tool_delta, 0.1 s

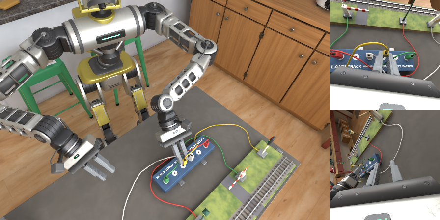R -158 649 276, 68 67 -29, -72 57 -39, 28. L 83 707 356, 37 72 -58, -85 0 -53, 13. Base. Camera 780, 2 78 63, 100 -3 0

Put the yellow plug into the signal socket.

R500500500 L497499503500500500487 B500500500
